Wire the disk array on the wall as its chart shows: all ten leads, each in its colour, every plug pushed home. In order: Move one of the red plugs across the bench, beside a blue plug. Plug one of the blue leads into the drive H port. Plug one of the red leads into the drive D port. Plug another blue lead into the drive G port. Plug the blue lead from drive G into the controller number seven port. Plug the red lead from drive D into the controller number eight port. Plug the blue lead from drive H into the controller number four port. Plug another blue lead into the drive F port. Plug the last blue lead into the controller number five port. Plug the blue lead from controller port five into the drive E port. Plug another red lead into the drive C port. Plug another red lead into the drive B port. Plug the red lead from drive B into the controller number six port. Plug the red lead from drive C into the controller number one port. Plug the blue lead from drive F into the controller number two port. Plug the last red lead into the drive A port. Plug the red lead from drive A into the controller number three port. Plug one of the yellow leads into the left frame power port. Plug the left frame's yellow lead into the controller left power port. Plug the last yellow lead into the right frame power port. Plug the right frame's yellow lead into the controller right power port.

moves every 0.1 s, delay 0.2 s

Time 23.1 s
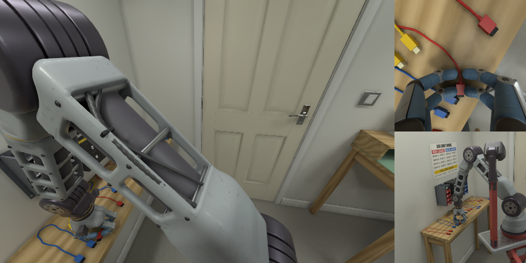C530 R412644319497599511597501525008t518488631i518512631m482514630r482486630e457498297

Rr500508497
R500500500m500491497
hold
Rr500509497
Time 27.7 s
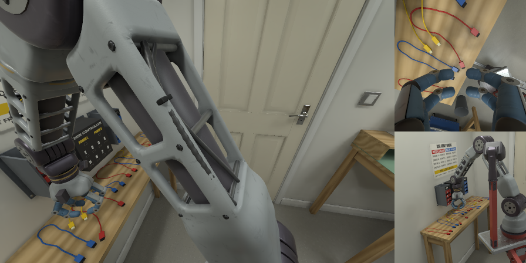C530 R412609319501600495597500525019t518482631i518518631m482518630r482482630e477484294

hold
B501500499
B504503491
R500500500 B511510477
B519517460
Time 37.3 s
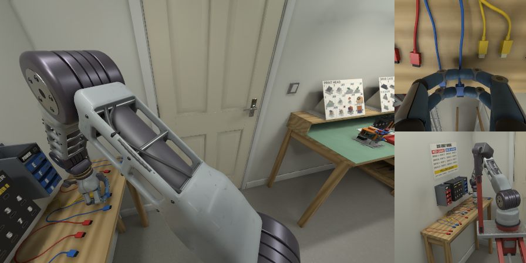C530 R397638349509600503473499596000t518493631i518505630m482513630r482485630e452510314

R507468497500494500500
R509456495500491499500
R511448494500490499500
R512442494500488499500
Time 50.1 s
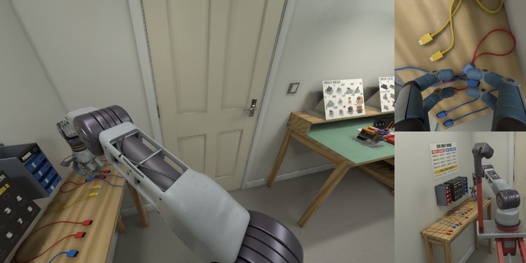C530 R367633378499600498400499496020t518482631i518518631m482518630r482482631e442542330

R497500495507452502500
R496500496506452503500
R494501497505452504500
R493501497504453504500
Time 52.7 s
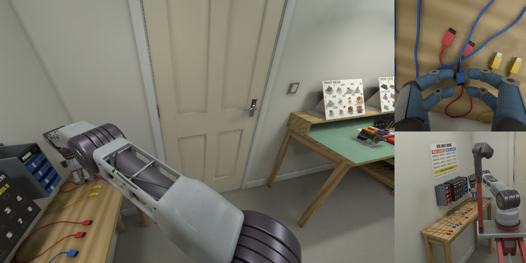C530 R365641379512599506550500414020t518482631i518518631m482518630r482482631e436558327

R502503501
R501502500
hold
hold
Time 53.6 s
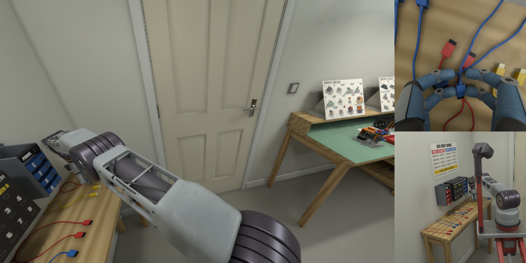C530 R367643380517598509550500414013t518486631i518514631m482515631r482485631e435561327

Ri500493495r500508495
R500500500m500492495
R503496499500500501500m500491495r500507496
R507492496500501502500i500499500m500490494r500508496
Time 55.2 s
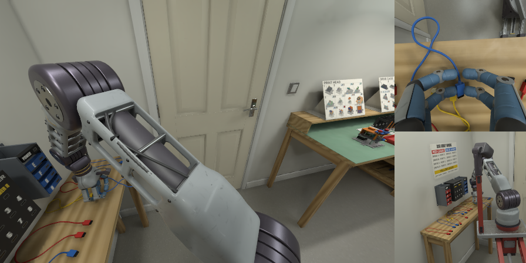C530 R396640350511599503519501402007t518488630i518511631m482514632r482486632e450513315

R507510488500503499500r500505498
R502507495m500494496r500505498
Rr500505497
R500503499m500494496r500506497
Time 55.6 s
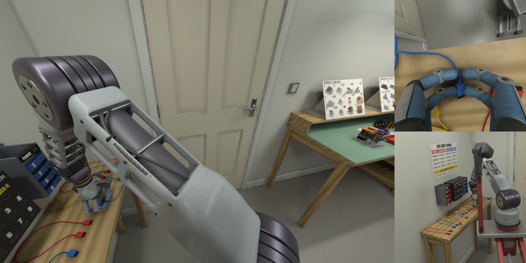C530 R399644344512599502514501401007t518488630i518512631m482513631r482485632e450513312

Rr500507497
Rm500494497
Rr500508497
Rr500509497
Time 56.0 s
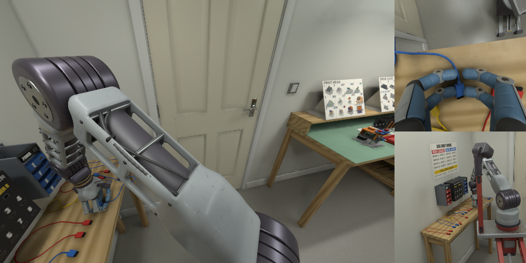C530 R399644344512599502514501401007t518488630i518512631m482513630r482485631e450513312

hold
Rm500493497
R500500500500500500500r500510497
hold
Rm500493497r500511496
hold
R500500500500500500500m500492496
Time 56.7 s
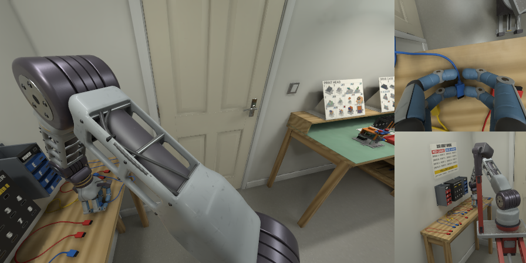C530 R399644344511599502513501401007t518488630i518512631m482513631r482486631e450513312

Rm500491496
Rr500511495
Rm500490495
Ri500501500r500510495
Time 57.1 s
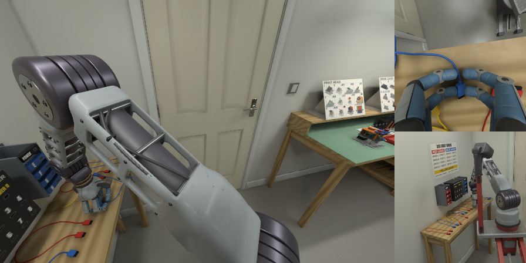C530 R399643344511599502513501401007t518488630i518512631m482514632r482487631e450512312

R500502500t500496500i500504500m500494494r500506495
Rt500494500i500506500m500496494r500503496
R500503499m500497494r500502496
R500501499m500497496r500501497
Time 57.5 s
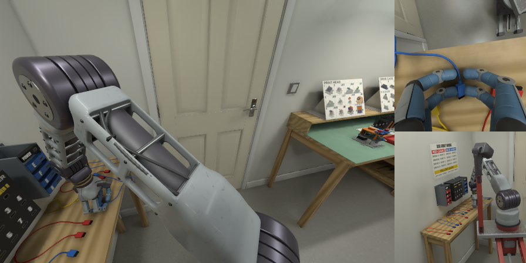C530 R399644344511599502513501401014t518485631i518515631m482515630r482487630e450513313

R501500500499499503500m500498497r500501499
R501500502498498507500r500500499
R502502503498497510500m500499499r500500501
R503504503498497511500m500499500r500499501
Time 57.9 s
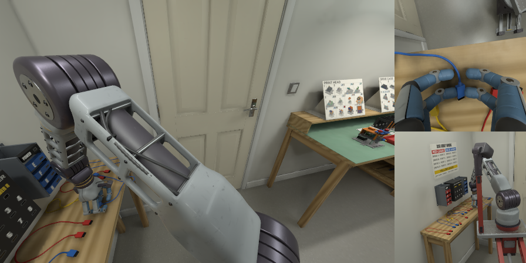C530 R399644344507600501515500401019t518482630i518518631m482515628r482486628e451511313

R503503502498497510500m500500501r500499501
R502503502499498507500m500501501r500499501
Rm500502502r500498501
Rm500502502r500498501
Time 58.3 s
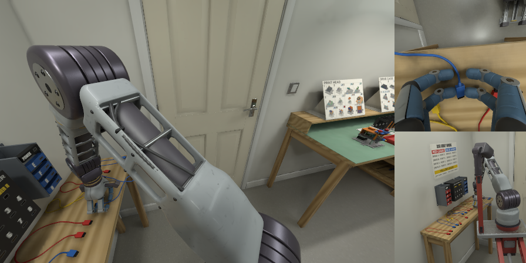C530 R400645345494600499519500402020t518482630i518518631m482515628r482484629e455509315

Rm500502502
hold
hold
Ri500501500
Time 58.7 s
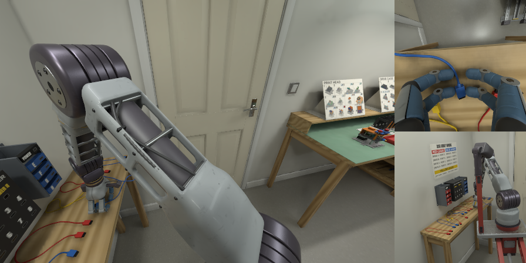C530 R400646345493600499519500402019t518482630i518517630m482517630r482483630e455509315

Rt500502500i500499500m500498500r500502500
Rt500505500i500496500m500495500r500504500
Rr500504500
Rt500504501i500496501m500500499r500502501
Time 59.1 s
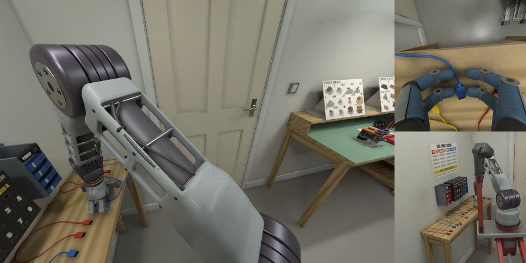C530 R400646345493600499519500402016t518484630i518516630m482516631r482484630e455509315

Ri500496501m500501500r500499500
Rt500503501i500496501
Rt500503500i500495500
Rt500503500i500495500
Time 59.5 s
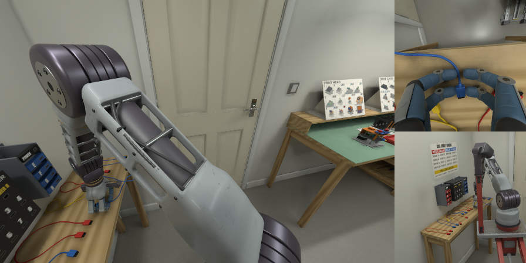C530 R400646345493600499519500402006t518489631i518511631m482516631r482484631e455509315

Rt500503500i500495500
Rt500503500i500495500
Rt500503500i500495500
Rt500504500i500494500
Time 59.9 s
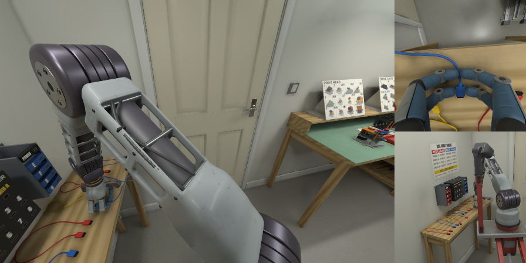C530 R400645345493600499519500402001t518491631i518507631m482516631r482484631e455509315

Rt500505496i500490494m500490495r500510495
Rt500516487i500476480m500474482r500525483
Rt500524478i500466464m500465469r500534470
Rt500525477i500465462m500464466r500536468
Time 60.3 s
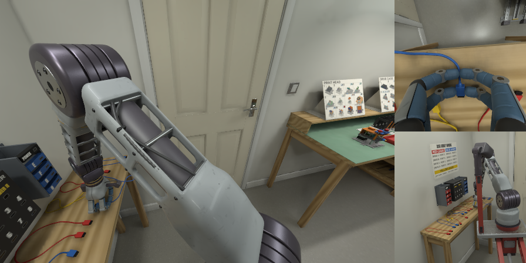C530 R400646345493600499519500402000t518493630i518505630m482514630r482486629e455509315

Rt501523479i500467465
Rt501522481i500468467
R500500500r500535469
R500497500i500468466
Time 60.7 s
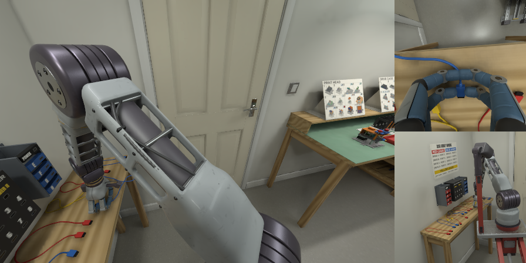C530 R400646345493600499519500402000t519494628i518503629m482514630r482486629e455509315

R500492500
R500486500t500522480i500467465
R500483500r500536469
R500484500
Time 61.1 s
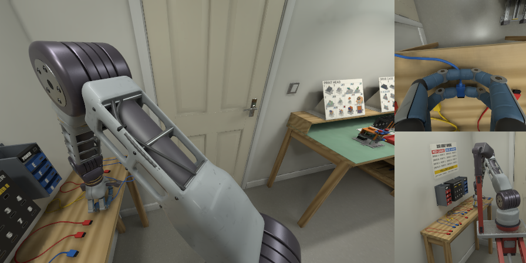C530 R400642345493600499519500402000t519495629i518504629m482514630r482486629e456507315

R500489500r500536468
R500494500m500463465
hold
hold
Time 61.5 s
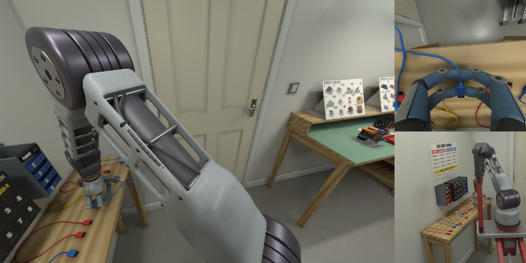C530 R400638345493600499519500402000t520495629i518504629m482514630r482486629e458504313

hold
Rt498523479
Rr500536467
hold
Rt502523479
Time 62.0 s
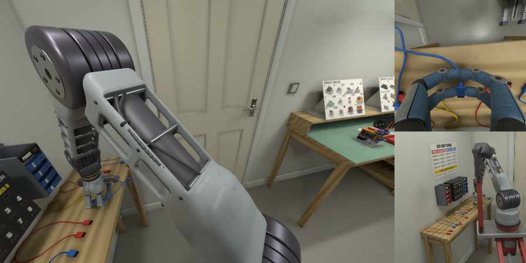C530 R400638345493600499519500402000t518494629i518503629m482514630r482486629e458504313

hold
R500495500
R500489502t499523480
R499475505500499501500
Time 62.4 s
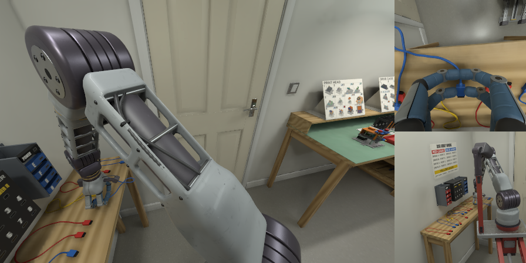C530 R400638345493600499519500402000t520494629i518504629m482514630r482486630e458504313

R497462508500499502500
R492451510500498502500t499524478i500466463
R485449512500498502500
R476456510500498501500t500524477
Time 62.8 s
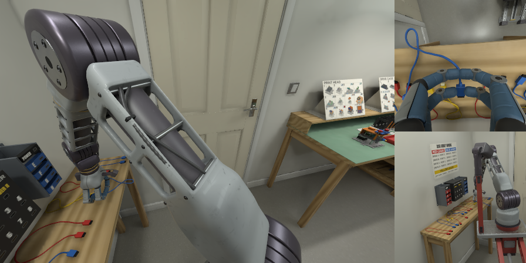C530 R399626347491600499520501402000t519494630i518504630m482514631r482486630e464498311

R467468506
R463484501500499500500
R465495497
R474501496
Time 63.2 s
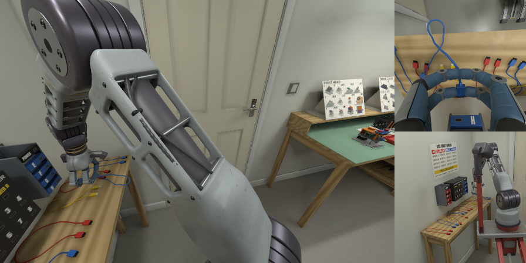C530 R386609351490599499522501403000t519494630i518504630m482514631r482486630e463498310

R484502497
R492501498
hold
hold
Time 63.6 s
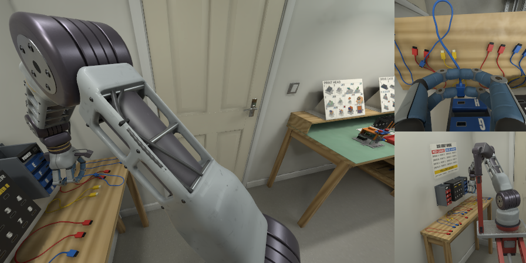C530 R378610349490599499523501403000t519494631i518505631m482514631r482486630e458502310

hold
hold
R500500500
R498500499
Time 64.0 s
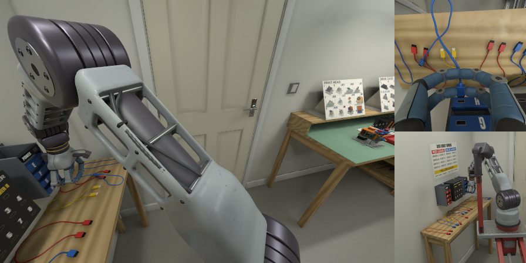C530 R378610349490599499523501403000t519494631i518505631m482514631r482486630e458502310

R495500499
R494500499
R494499499
R496499499
R496500499
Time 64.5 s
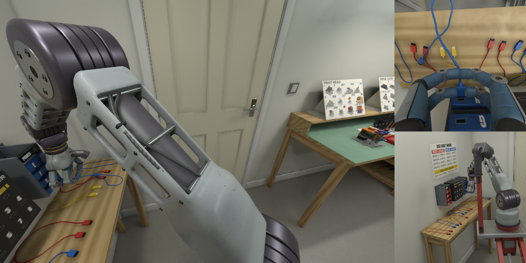C530 R377610349490599499523501403000t519494631i518505631m482514631r482486630e457503310

R496501499500499500500
R496500499
R495500499
R494500498
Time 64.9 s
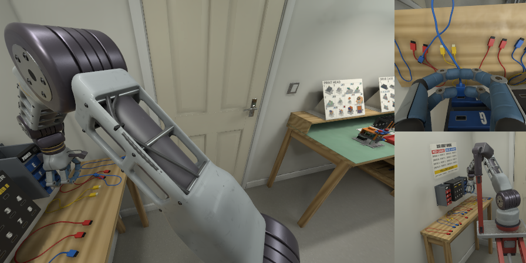C530 R375609348490599499523501403000t519494631i518505631m482514631r482486630e456504310

R493500498
R493500498
R492500498
R493500498
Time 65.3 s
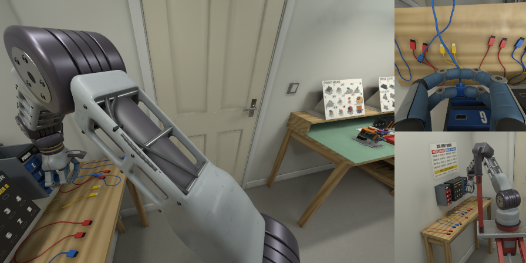C530 R374609348490599499523501403000t519494631i518505631m482514631r482486630e455505310

hold
R496500499
R497500499
R498500499
hold
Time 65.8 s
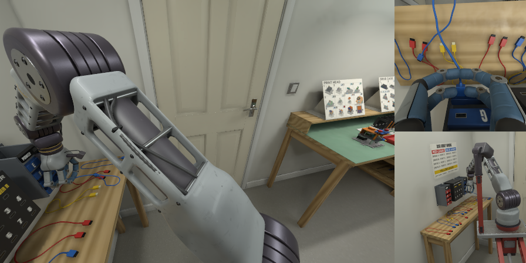C530 R374609348490599499523501403000t519494631i518505631m482514631r482486630e455505310

hold
R500500500
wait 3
R500500500
Ri500465462
hold
hold
Rt499524478
Rt499519482i500471471m500467472r500531474
Rt500505493i500489489m500483489r500516490
Rt500491499i500509499m500500499r500499500
Rt500489501i500514500m500504500r500495501
Rt499489502i500515501m500505500
